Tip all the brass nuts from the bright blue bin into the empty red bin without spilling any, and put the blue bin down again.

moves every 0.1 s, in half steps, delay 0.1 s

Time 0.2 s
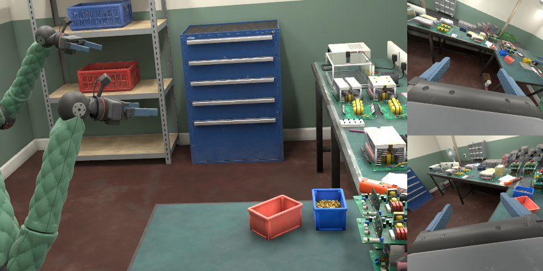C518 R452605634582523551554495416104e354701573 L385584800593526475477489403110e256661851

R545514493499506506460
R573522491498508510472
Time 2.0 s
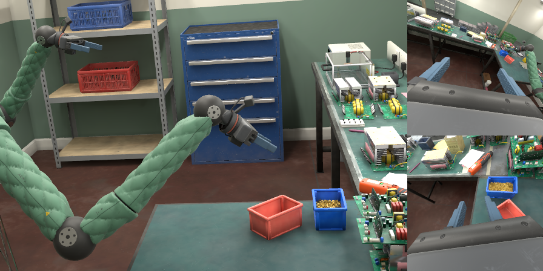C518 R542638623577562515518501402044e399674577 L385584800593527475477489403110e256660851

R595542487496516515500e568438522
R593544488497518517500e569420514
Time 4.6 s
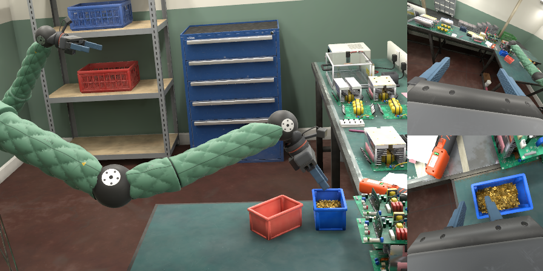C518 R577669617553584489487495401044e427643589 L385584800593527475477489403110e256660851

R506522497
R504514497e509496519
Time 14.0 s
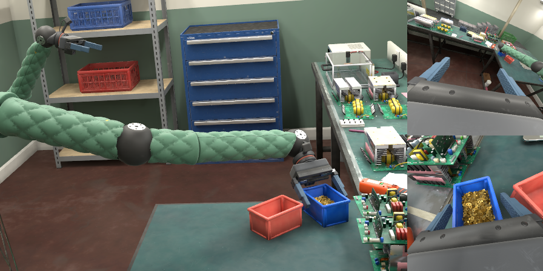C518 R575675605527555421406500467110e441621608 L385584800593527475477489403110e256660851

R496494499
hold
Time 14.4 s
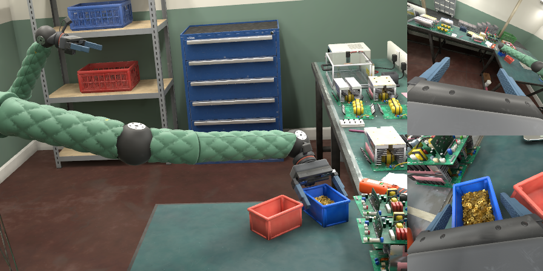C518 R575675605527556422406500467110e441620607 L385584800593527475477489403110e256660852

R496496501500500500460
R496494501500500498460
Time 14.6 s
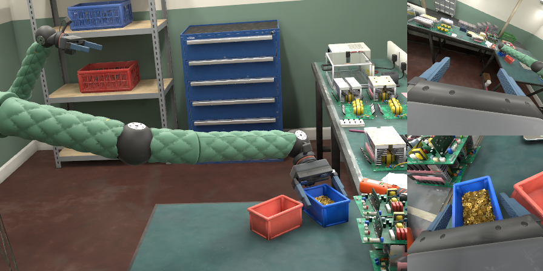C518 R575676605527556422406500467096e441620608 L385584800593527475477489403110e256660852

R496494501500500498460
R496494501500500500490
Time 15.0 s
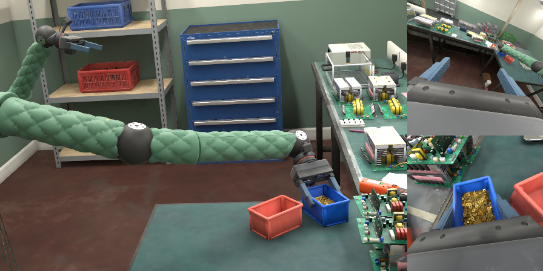C518 R575676605527556421406500467082e441620608 L385584800593527475477489403110e256660852

hold
hold
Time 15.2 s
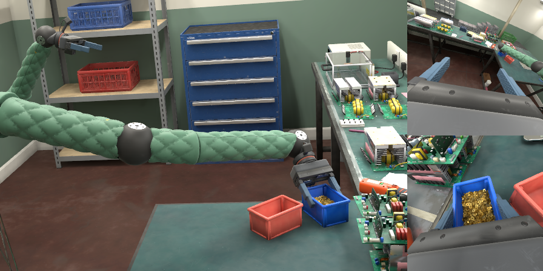C518 R575676605527555421406500467082e441620608 L385584800593527475477489403110e256660852

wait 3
R496486501
R496474501e507488521
R494452501502498498500e509468505
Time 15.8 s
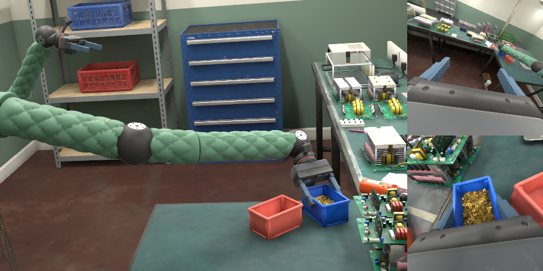C518 R575676605527555421406500467082e441620607 L385584800593527475477489403110e256660852

R492428501504494497500e504454485
R484406502505486495500
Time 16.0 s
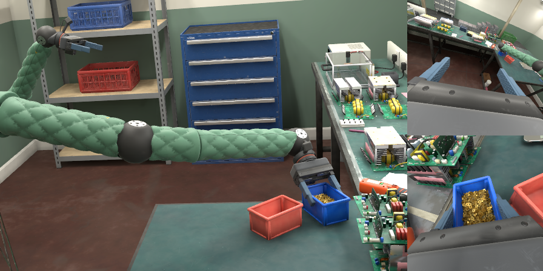C518 R575673605528556422406500466082e441616605 L386585800593527475477489403110e256660852

R477400506507480495500
R466408503511474494500
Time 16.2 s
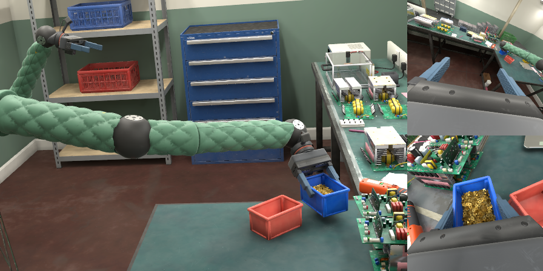C518 R574665605532557425408502462082e440610597 L385584800593527475477489403110e255660852

R458418504514470496500 L498498500
R450434504514470496500
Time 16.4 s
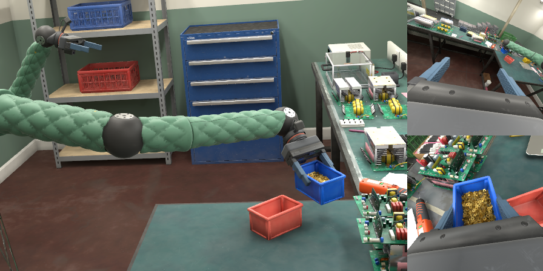C518 R571656606540560431412505453082e436606586 L385584800593526475477489403110e255660852

R443450509516468496500
R440468507514470496500
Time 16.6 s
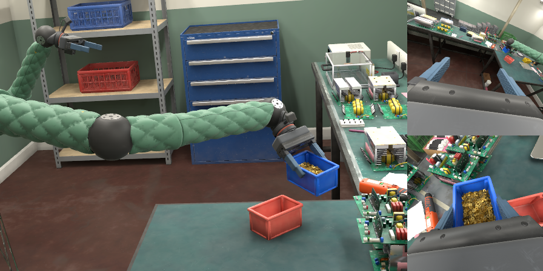C518 R566649607549563440418509444082e430603574 L385584800593526475477489403110e255660852

R440480505514472498500
R440488505514472500500
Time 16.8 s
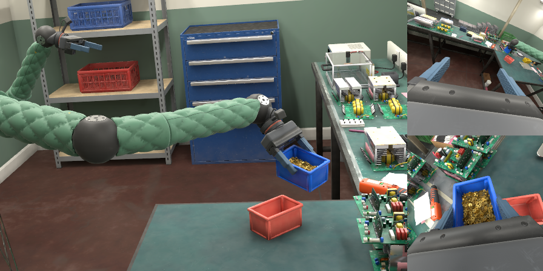C518 R559647608556566450426514435082e423600563 L385584800593526475477489403110e255661852

R438490506514470500500
R436488506514470500500
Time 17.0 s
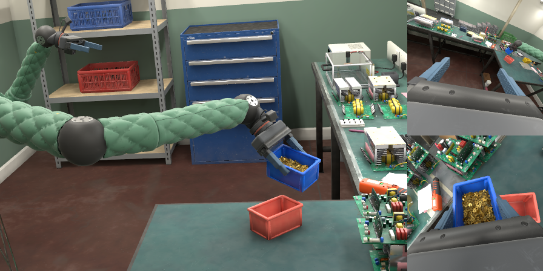C518 R553647608561569460433518428082e417598555 L385584800593527475477489403110e255661852

R436486508512470500500
R436486508512470502500
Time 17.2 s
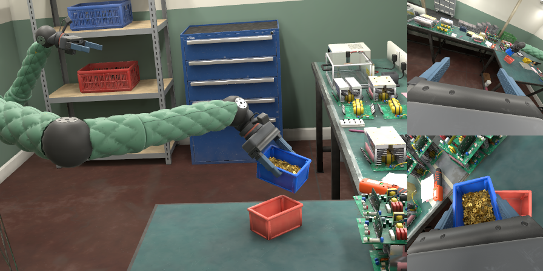C518 R547648609564571472442522422082e410595547 L385584800593527474477489403110e255661852

R436486508514470502500
R438488508515470504500
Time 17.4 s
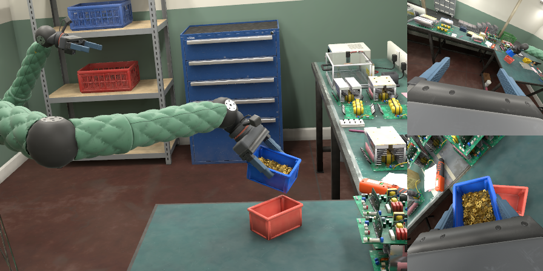C518 R540647610566573483451525416082e404592541 L385584800593527475477489403110e255661852

R444488507513472504500
R455486507511474504500
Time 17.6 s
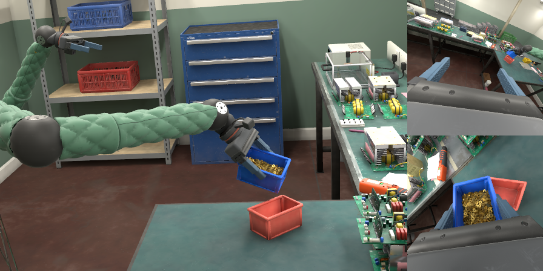C518 R534648611566575496461529413082e398589536 L385584800593526475477489403110e255661852

R464486506510478502500
R474484504508484501500
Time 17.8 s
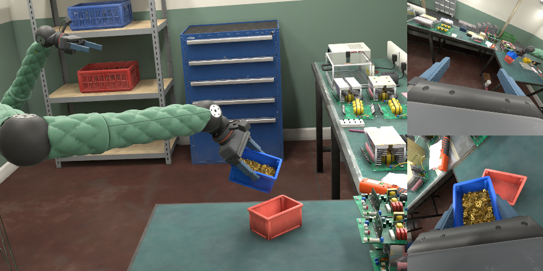C518 R529648611564577506469532410082e393587532 L385584800593526475477489403110e255661852

R482486501504492501500
hold
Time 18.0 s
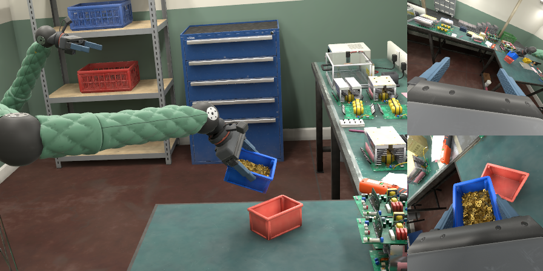C518 R526648612563577512475535410082e390586530 L385584800593527475477489403110e256661851

R496484503502498500500
hold
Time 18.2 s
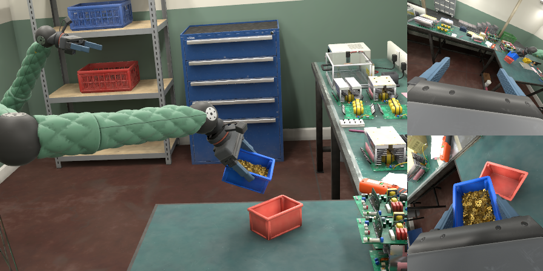C518 R525648612562578513476534409082e390586530 L385584800593527475477489403110e256661851

R496486501
hold
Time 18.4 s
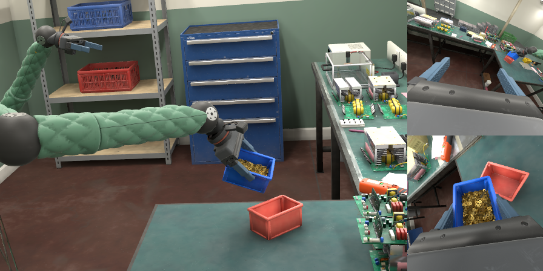C518 R525648612562577514476535409082e390586530 L385584800593527475477489403110e256661851

hold
hold
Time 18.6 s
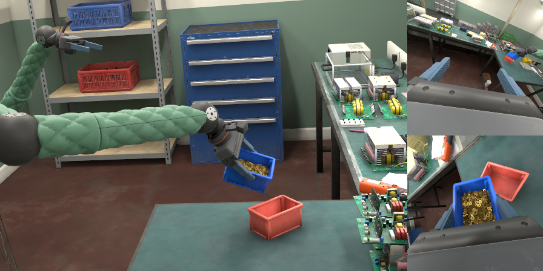C518 R525648612562577514476535409082e390586530 L385584800593527475477489403110e255661852

R496490501507500503500
R496492501513500506500
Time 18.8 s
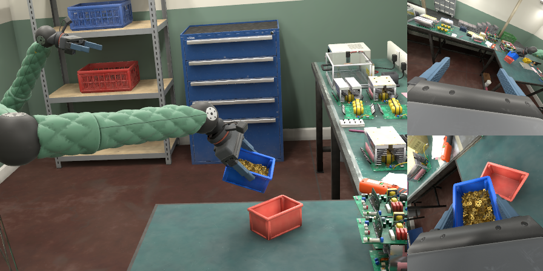C518 R525648612562577514476535409082e390586530 L385584800593527475477489403110e255661852

R497496496518500511500
R499498494523500515500
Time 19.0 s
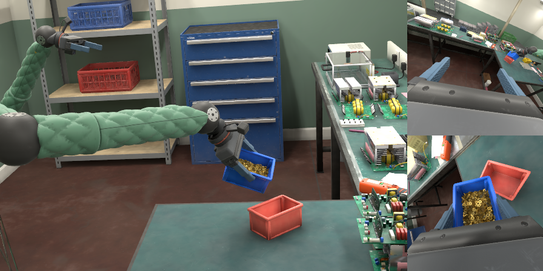C518 R525648612560578517476538411082e390586530 L385584800593527475477489403110e255661852

R499496496524500514500
R501494496522502513500
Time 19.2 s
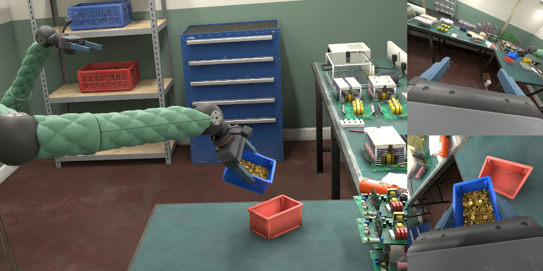C518 R526649611555580524474543414082e390586530 L385584800593527475477489403110e255661852

R501492494518502511500
R499492494516500510500
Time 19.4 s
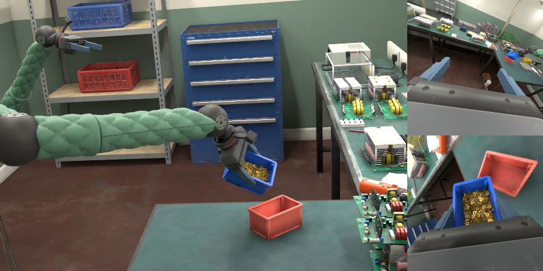C518 R526650611551581530471549418082e390586530 L385584800593527475477489403110e255661852

R499492494515500508500
R497492496513500506500
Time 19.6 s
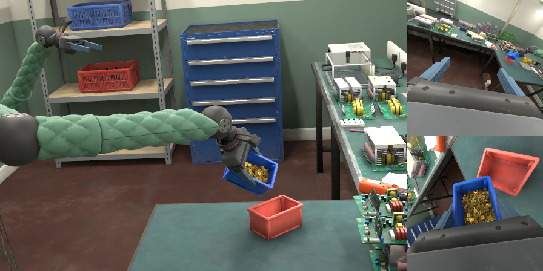C518 R527650611547581534469552420082e390586530 L385584800593527475477489403110e255661852

R497490496511502504500
R497490496509500505500
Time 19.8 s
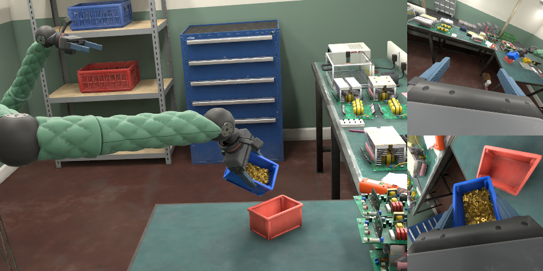C518 R527651610546580538468555423082e390586530 L385584800593527475477489403110e255661852

R497490496509500505500
R497490496509500505500
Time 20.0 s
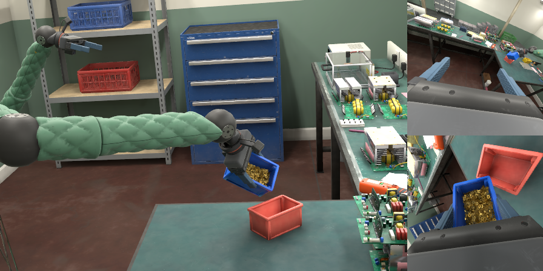C518 R527651610544580541467557425082e391587531 L385584800593527475477489403110e255661852

R497488496509502505500
R497488496509500505500
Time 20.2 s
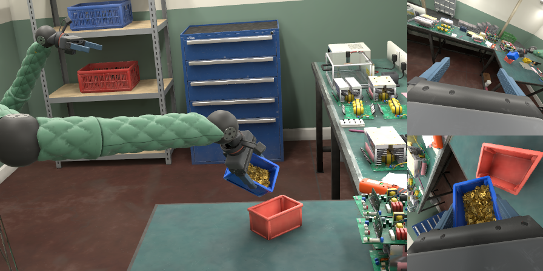C518 R527651610543580543465558426082e391587531 L385584800593527475477489403110e255661852

R497488496509500505500
R497490496509500505500
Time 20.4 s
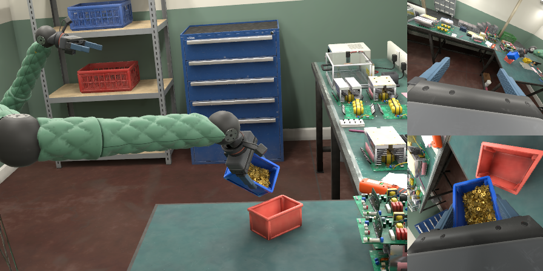C518 R527651609541579545464559428082e391587531 L385584800593527475477489403110e255661852

R497490496507502505500
R497490496507500505500
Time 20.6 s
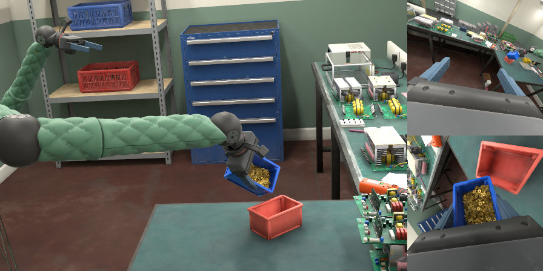C518 R528651609540579547463560429082e391587531 L385584800593527475477489403110e255661852

R497490496509500505500
R497488496511500504500
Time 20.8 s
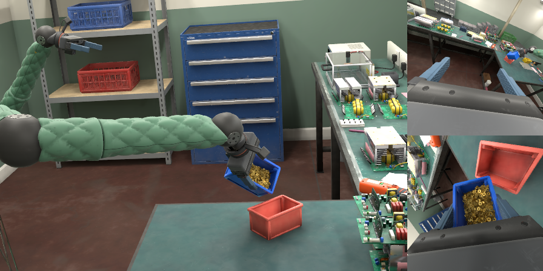C518 R528651609538579548462561430082e392587531 L385584800593527475477489403110e255661852

R497488496509500503500
R498488498507500503500
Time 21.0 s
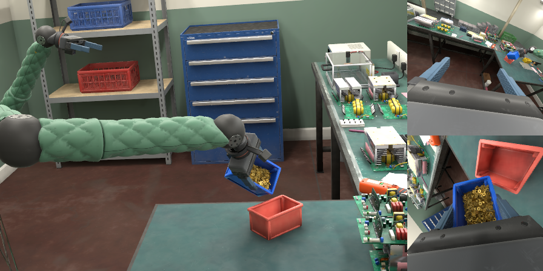C518 R528651608537578551461563432082e392587531 L385584800593527475477489403110e255661852

R498490498507502505500
R498490498509500505500
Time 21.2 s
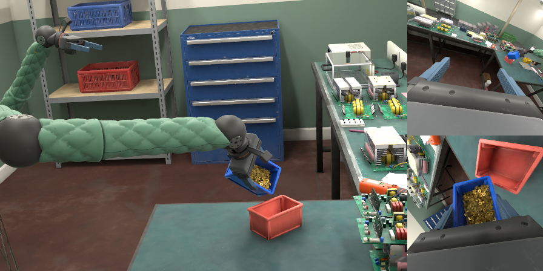C518 R528651608536577552461563433082e392588531 L385584800593527475477489403110e255661852

R497490496509500505500
R497488496509500505500
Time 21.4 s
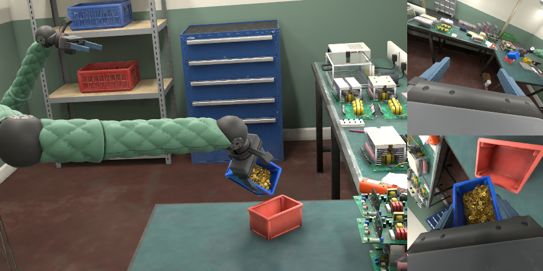C518 R528651608535577554459564435082e392588532 L385584800593527475477489403110e255661852

R497488496509500505500
R497488496509500505500
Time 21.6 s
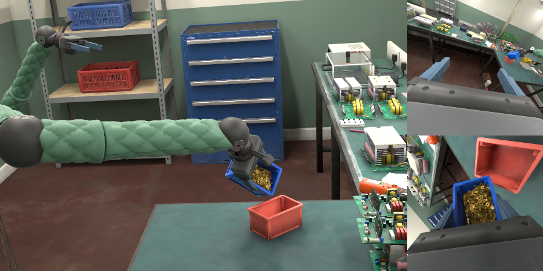C518 R529652608533576556458565437082e393588532 L385584800593527475477489403110e255661852

R499488496509502503500
R500488498509502503500
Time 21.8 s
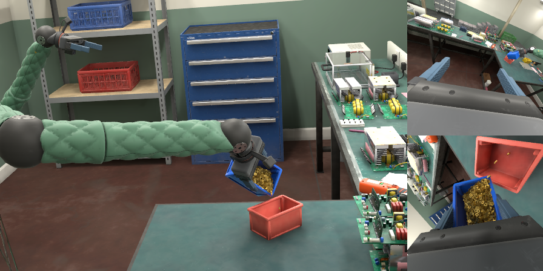C518 R529652607532575558457566438082e393588532 L385584800593527475477489403110e255661852

R497488496509500505500
R497488494507498505500
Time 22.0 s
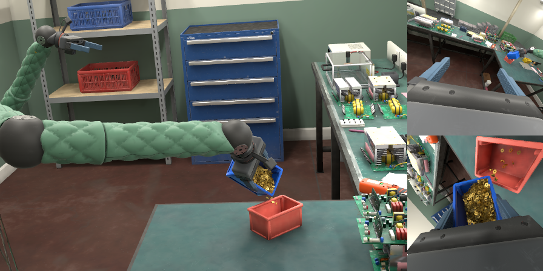C518 R529651607532574560456567440082e393588532 L385584800593527475477489403110e255661852

R499488494507500505500
R499490496509502505500
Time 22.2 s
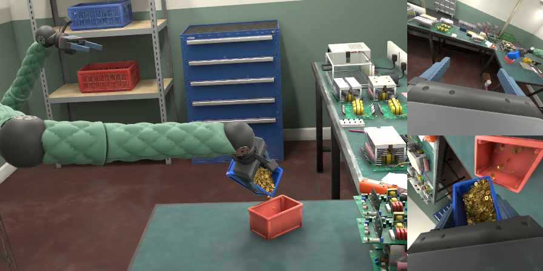C518 R529651607529573561455567441082e394589533 L385584800593527475477489403110e255661852

R497490496511502504500
R497490494509500505500
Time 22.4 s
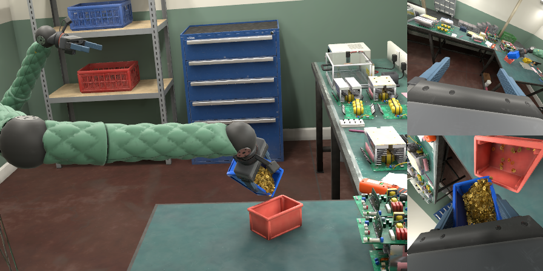C518 R530651606528572563453568443082e394589533 L385584800593527475477489403110e255661852

R497488494509500505500
R499486496509500505500
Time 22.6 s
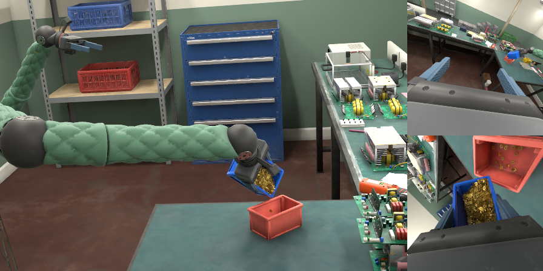C518 R530652606527571565452569445082e395589533 L385584800593527475477489403110e255661852

R499488496511500504500
R499488496509500505500
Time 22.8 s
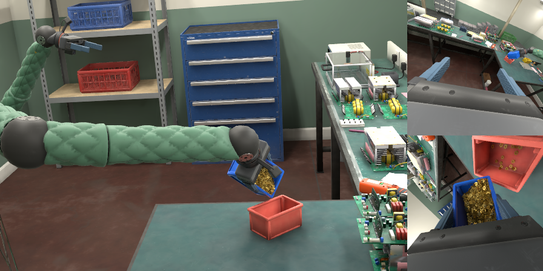C518 R530651606526570567451569447082e395589534 L385584800593527475477489403110e255661852

R499490496509500505500
R499488496511500504500
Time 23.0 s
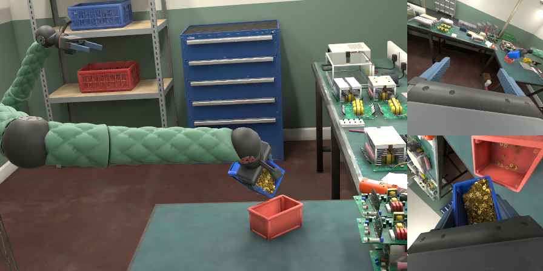C518 R530651605524568569450570449082e396590534 L385584800593527475477489403110e255661852

R499488496511500506500
R499490494511500506500
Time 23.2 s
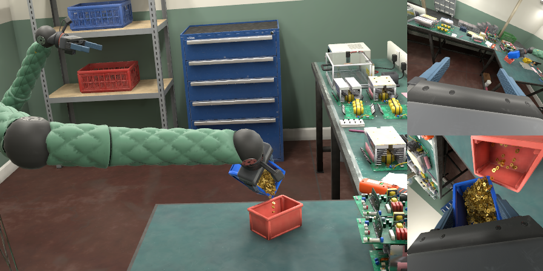C518 R531651605523566571449571451082e396590535 L385584800593527475477489403110e255661852

R501490494511502506500
R501490494511502506500
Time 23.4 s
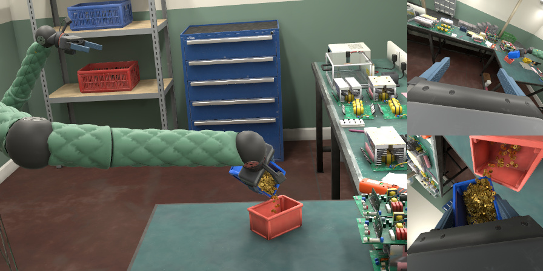C518 R531651604521564573447571453082e397590535 L385584800593527475477489403110e255661852

R499490494511500506500
R499490494513500508500
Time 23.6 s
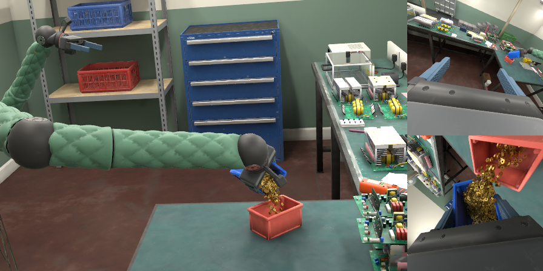C518 R531651604520562576445571456082e398591536 L385584800593527475477489403110e255661852

R501492494513500508500
R501492494513500508500
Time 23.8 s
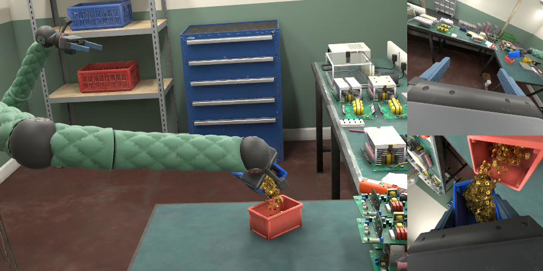C518 R531651603518560578443571459082e399591537 L385584800593527475477489403110e255661852

R501494494513500508500
R501492492516500510500
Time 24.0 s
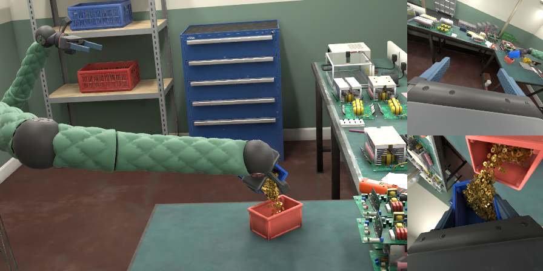C518 R532651603516556581441571462082e400592538 L385584800593527475477489403110e255661852

R503492491516502510500
R503492491516502510500
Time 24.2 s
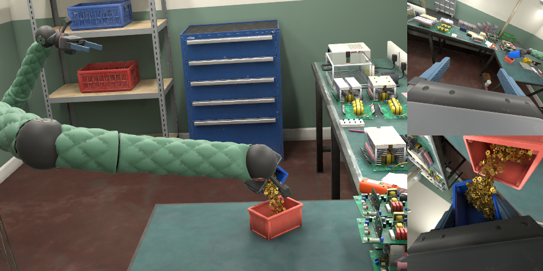C518 R532651602514552584438571466082e402593539 L385584800593527475477489403110e255661852

R503494493518500509500
R503494491518500509500
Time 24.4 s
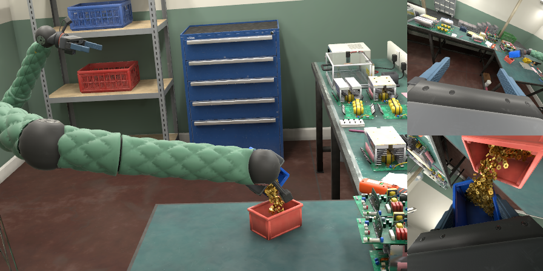C518 R533651601512548587435570470082e403593540 L385584800593527475477489403110e255661852

R503496491516500512500
R503496491516500512500
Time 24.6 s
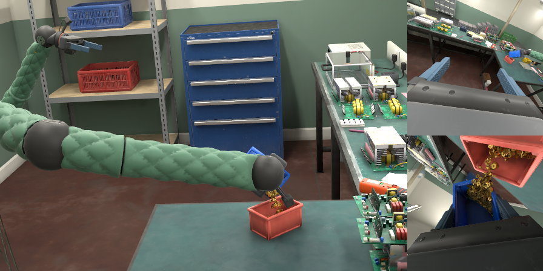C518 R534650600510542590433570475082e405595542 L385584800593527475477489403110e255661852

R503496493518500511500
R503498491518500509500
